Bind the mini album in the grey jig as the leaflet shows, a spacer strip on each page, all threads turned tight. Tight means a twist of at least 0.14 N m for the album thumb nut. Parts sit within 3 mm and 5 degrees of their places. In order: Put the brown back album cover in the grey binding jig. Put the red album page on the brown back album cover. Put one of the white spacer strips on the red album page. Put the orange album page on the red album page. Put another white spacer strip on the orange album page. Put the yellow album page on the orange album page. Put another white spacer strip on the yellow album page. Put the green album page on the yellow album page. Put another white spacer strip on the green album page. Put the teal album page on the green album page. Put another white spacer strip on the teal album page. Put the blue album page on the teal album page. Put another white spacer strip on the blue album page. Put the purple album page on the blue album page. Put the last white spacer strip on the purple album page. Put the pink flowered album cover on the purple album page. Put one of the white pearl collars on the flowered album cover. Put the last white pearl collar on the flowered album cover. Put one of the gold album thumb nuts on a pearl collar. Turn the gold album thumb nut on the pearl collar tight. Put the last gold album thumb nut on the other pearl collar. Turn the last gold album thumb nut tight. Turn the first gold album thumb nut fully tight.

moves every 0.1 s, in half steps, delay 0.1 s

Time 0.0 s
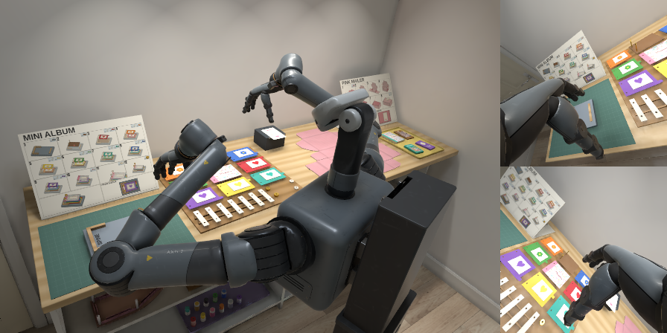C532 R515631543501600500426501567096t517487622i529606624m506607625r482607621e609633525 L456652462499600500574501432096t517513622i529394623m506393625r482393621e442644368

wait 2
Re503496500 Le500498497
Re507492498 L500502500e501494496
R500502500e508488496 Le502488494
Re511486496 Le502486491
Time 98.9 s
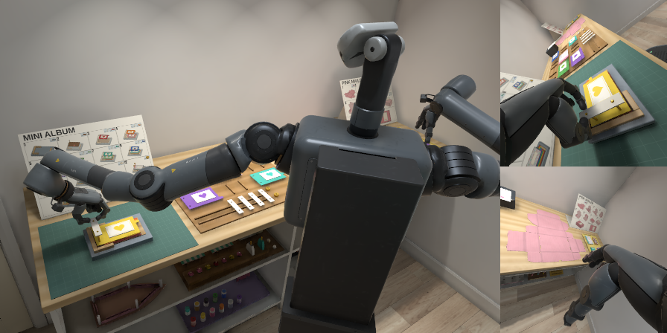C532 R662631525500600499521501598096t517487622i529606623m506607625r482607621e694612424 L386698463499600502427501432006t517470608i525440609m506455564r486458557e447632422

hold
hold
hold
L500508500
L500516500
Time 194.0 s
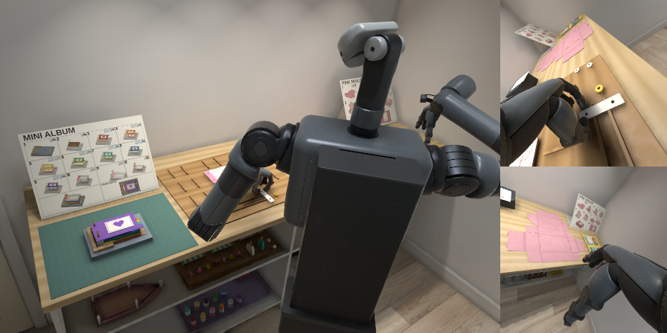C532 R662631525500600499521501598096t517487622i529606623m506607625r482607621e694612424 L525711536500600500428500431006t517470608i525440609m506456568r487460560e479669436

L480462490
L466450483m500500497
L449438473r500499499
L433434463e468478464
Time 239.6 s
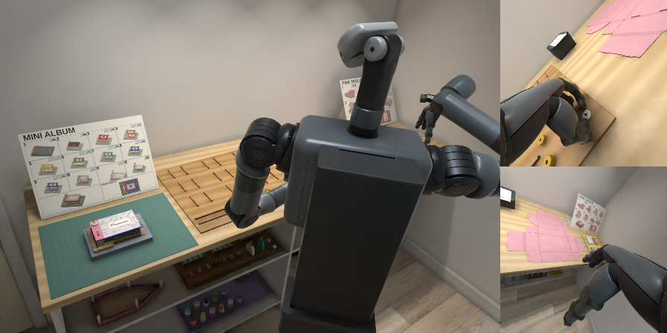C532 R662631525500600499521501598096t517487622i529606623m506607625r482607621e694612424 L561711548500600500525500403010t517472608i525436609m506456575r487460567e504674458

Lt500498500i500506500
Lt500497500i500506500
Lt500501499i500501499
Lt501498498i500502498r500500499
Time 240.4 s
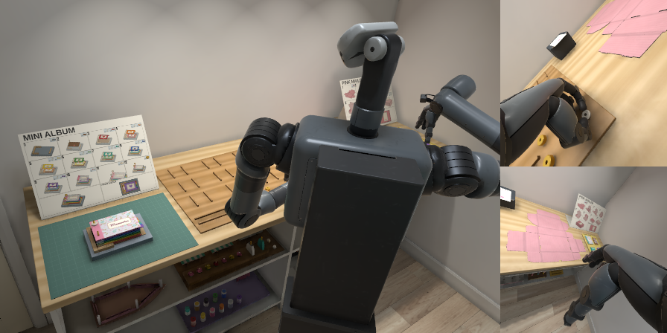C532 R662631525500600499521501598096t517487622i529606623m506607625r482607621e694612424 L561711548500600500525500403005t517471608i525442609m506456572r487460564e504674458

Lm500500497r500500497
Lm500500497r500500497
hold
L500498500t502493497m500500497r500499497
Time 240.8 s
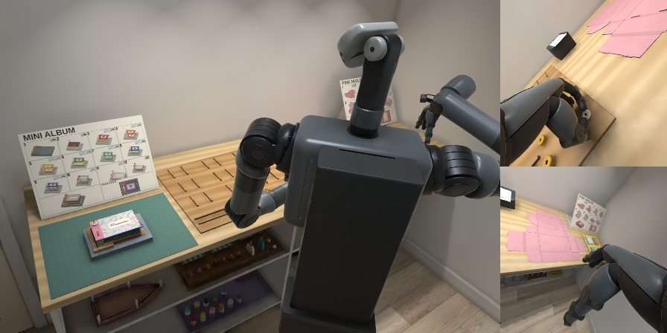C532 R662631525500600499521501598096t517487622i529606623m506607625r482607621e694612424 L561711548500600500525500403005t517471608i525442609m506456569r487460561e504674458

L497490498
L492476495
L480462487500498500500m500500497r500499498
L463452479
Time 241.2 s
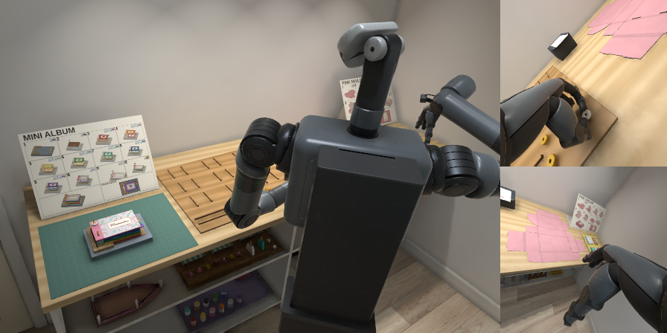C532 R662631526500600499521501598096t517487622i529606623m506607625r482607621e694612424 L561709547500600500525500403005t517471608i525442609m506456566r487459558e504674458

L445444471499494502500
L431440464499492502500e458498469
L413454465500490500500
L402472472500490500500
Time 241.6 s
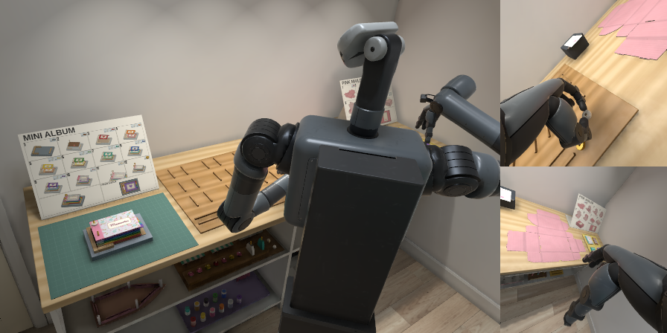C532 R662631525500600499521501598096t517487622i529606623m506607625r482607621e694612424 L550697541500600500529500404005t517471608i525442609m506456564r487458556e498674452

L396486478499492502500
L394494481501492503500
L394498481502490501500e447480446
L394498481500490500500e450478448
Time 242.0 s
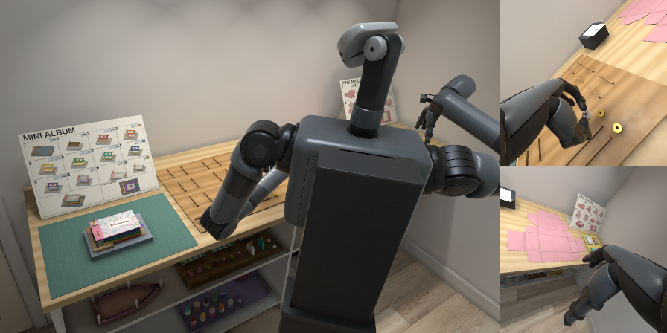C532 R662631525500600499521501598096t517487622i529606623m506607625r482607621e694612424 L527693536500600500536500407005t517471608i525442609m506456564r486458556e486672440

L394498481499490502500e457476447
L396498482499490502500e465476447
L396500482502492501500e469474448
L393500478502492501500e472474447
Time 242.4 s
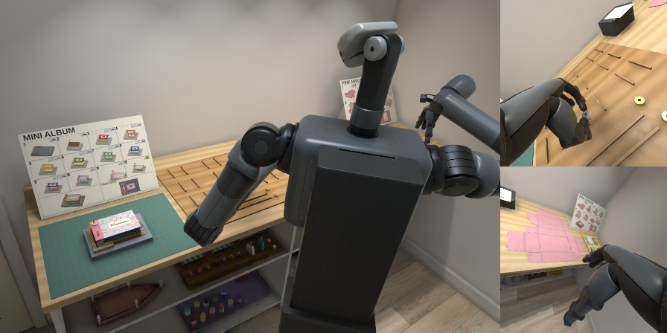C532 R662631525500600499521501598096t517487622i529606623m506607625r482607621e694612424 L504693531500600500543500410005t517471608i525442609m506456564r486458556e477667429

L398498471499490502500e477472446
L400498464499490502500e484470443
L404498457502490501500e488468436
L407498449502490501500
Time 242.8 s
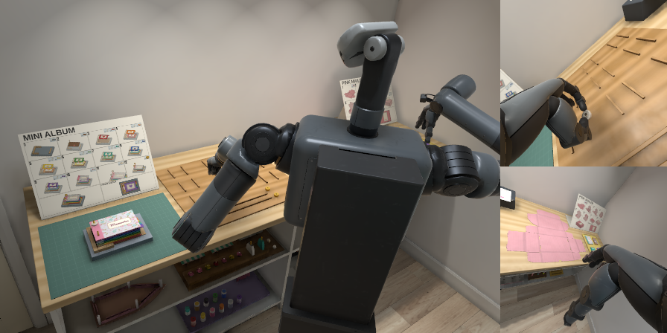C532 R662631526500600499521501598096t517487622i529606623m506607625r482607621e694612424 L481693525500600500549500413005t517471608i525442609m506456564r486458556e472660416

L408498447499492502500
L408498447499492502500
L406500446500490500500
L407500445500490500500
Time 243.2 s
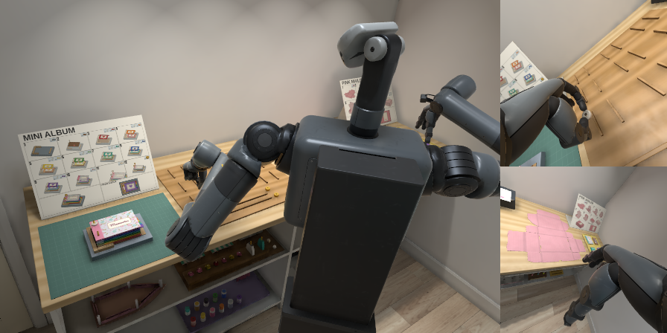C532 R662631525500600499521501598096t517487622i529606623m506607625r482607621e694612424 L461693514500600500554500416005t517471608i525442609m506456564r487458556e471653402

L413498439501490503500e506462449
L417498432501490503500
L421498427500490500500e526478455
L423498424500490500500e549508467
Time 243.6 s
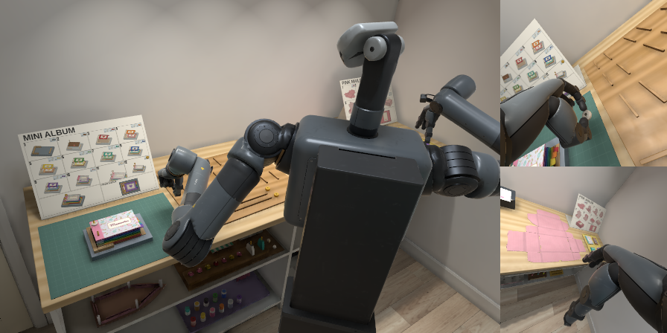C532 R662631526500600499521501598096t517487622i529606623m506607625r482607621e694612424 L441693500500600500561500421005t517471608i525442609m506456564r486458556e473645391

L424498425499490502500e559526480
L426500423499492502500e558534494
L426500423500492500500e541520495
L426500423500490500500e516496486
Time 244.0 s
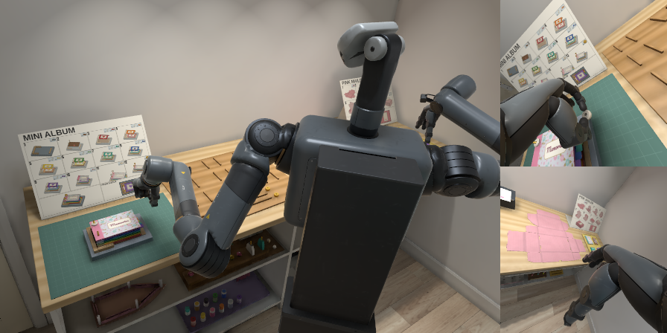C532 R662631525500600499521501598096t517487622i529606623m506607625r482607621e694612424 L425693483500600500566500425005t517471608i525442609m506456564r486458556e485649386

L424498425499490502500e506494490
L424498422499490502500e507500497
L426498426500490500500e498496499
L426498426500490500500e496504507
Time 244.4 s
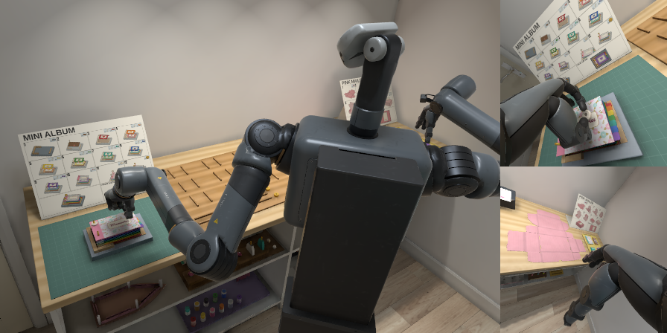C532 R661631525500600499521501598096t517487622i529606623m506607625r482607621e694612424 L408693466500600500571500430005t517471608i525442609m506456564r487458556e487649384

L436498436499492502500e495506508
L450500448499492502500e491498504
L462498462500490500500
L475498475500490500500
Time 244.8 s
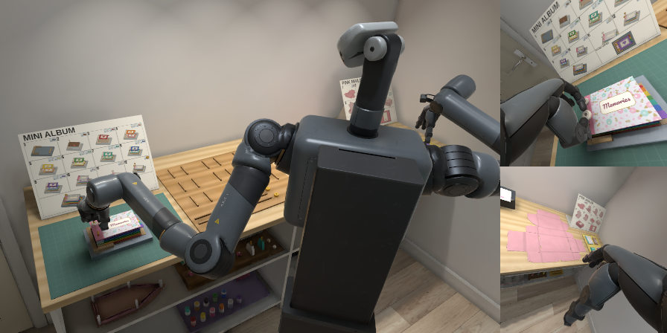C532 R661631525500600499521501598096t517487622i529606623m506607625r482607621e694612424 L393693451500600500576500436005t517471608i525442609m506456564r487458556e485648385

L489500488
hold
hold
hold
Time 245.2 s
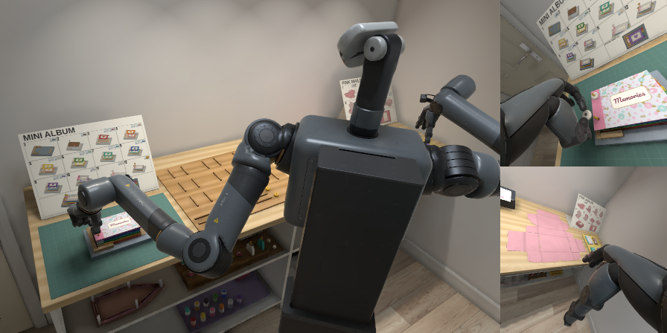C532 R662631525500600499521501598096t517487622i529606623m506607625r482607621e694612424 L391693448500600500579500438005t517471608i525442609m506456564r486458556e485648385

L507504504
L513510506
L511510505
L506508501
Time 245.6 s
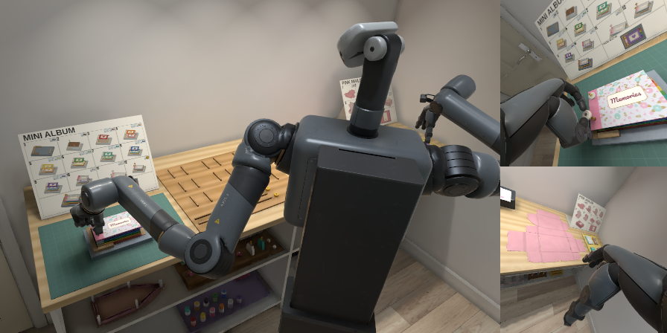C532 R662631525500600499521501598096t517487622i529606623m506607625r482607621e694612424 L393695449500600500579500438005t517471608i525442609m506456564r486458556e486649385

L503508499
L500508500
L500506500
L500506500
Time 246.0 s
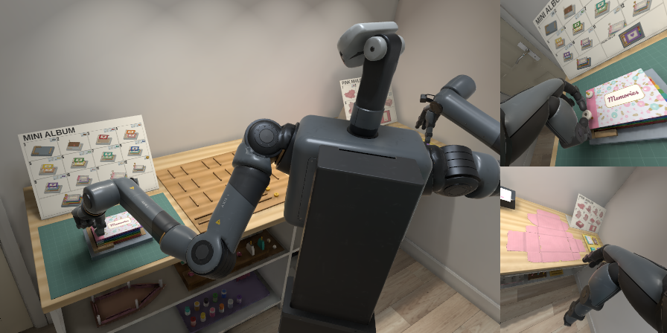C532 R662631525500600499521501598096t517487622i529606623m506607625r482607621e694612424 L393696450500600500579500438005t517471608i525442609m506456564r487458556e487650386

hold
L500504500
hold
hold
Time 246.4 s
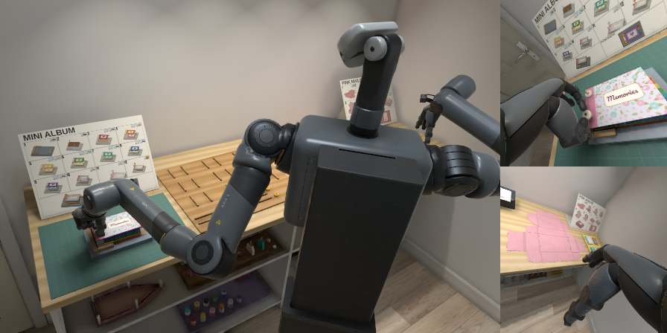C532 R662631525500600499521501598096t517487622i529606623m506607625r482607621e694612424 L393697450500600500579500438005t517471608i525442609m506456564r487458556e487650386

hold
L500502500
L500506500
L500510500
L500512500
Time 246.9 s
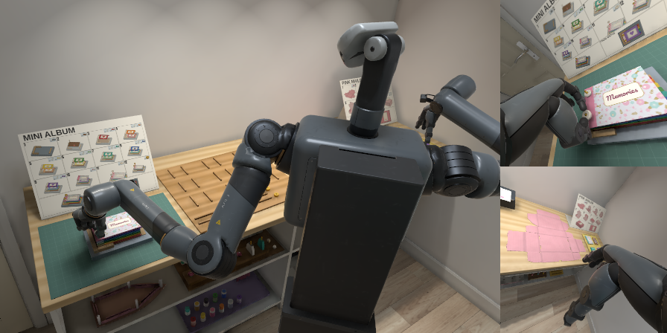C532 R662631525500600499521501598096t517487622i529606623m506607625r482607621e694612424 L393698450500600500579500438005t517471608i525442609m506456564r486458556e487650386

L500510500
L500506500t502495498i499506497m500499500
Lt501498499i500502499
L500502500t500501500i500499500m500501500
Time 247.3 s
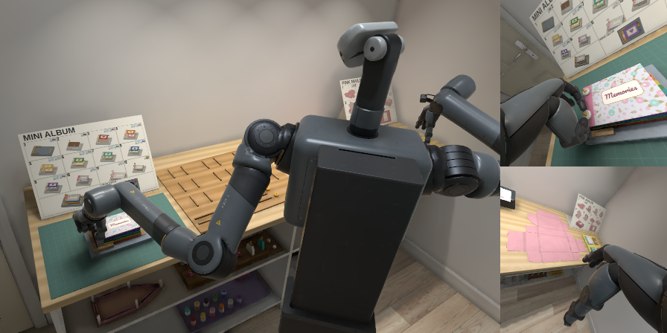C532 R662631525500600499521501598096t517487622i529606623m506607625r482607621e694612424 L393700450500600500579500438005t517471608i525443609m506456563r486458556e487651386

Li500498500m500501500
Lt500503500i500497500
Lt500504500i501493500m500500504r500501503
Lt500501500m500500506r500502506
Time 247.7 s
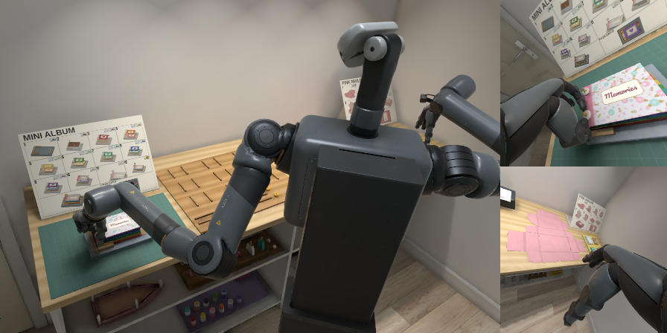C532 R662631525500600499521501598096t517487622i529606623m506607625r482607621e694612424 L393700450500600500579500438008t517473608i525440609m506456564r487458556e487651387

Lt500499500m500500506r500502506
Li500499500m500500506r500501506
Lm500500505r500500505
Lm500500504
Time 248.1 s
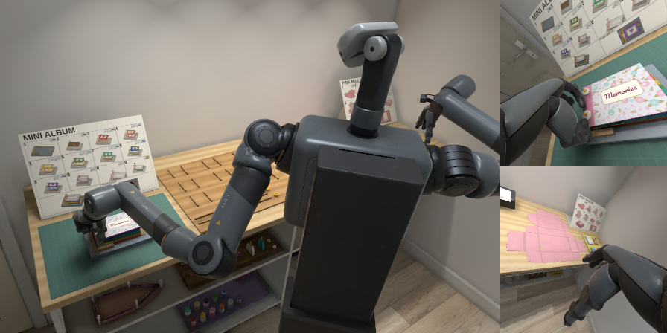C532 R662631525500600499521501598096t517487622i529606623m506607625r482607621e694612424 L393700450500600500579500438011t517473608i526435609m506457572r487460564e487651387

hold
hold
L500492500
L500482500
L500470500
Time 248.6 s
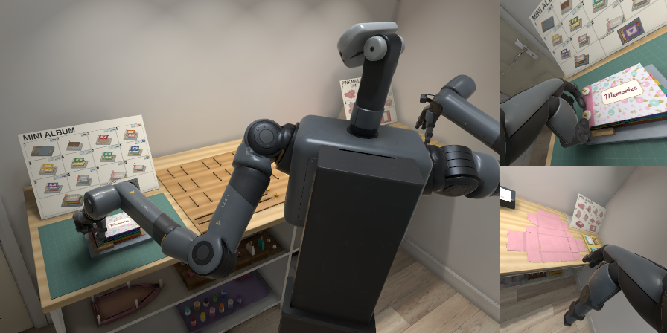C532 R662631525500600499521501598096t517487622i529606623m506607625r482607621e694612424 L393700450500600500579500438010t517473608i526435609m506457574r487460566e487651386

L500462500t501499500
L500464500
L503472499
L502484501
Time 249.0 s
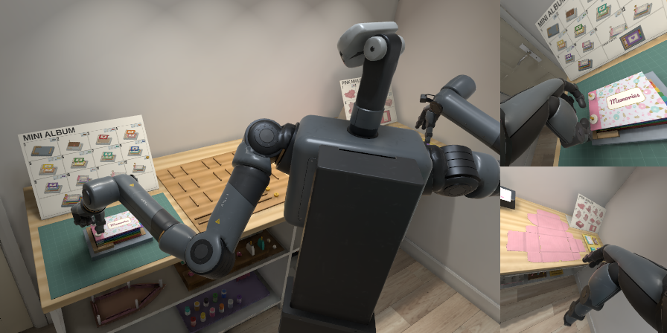C532 R662631525500600499521501598096t517487622i529606623m506607625r482607621e694612424 L393693449500600500579500438010t517472608i526435609m506457574r487460566e486649385

L500494500
hold
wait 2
Lt499503503i500496505m500500504
Lt499514512i501483514m500497521
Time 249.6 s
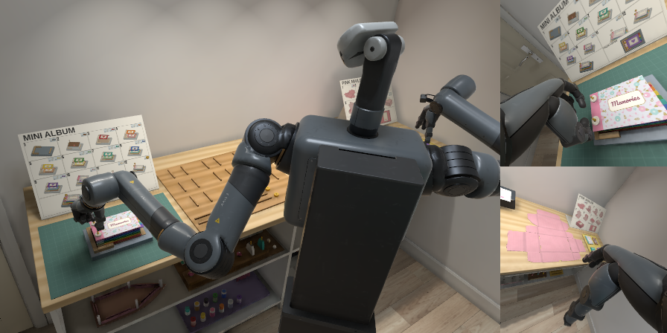C532 R662631525500600499521501598096t517487622i529606623m506607625r482607621e694612424 L393690450500600500579500438010t518472608i526435609m506457574r487460566e486648384

Lt499525515i503468514m500476541
Lt501531511i503468508m500444543
Lt501528502i502477500m500446527
Lm500461508
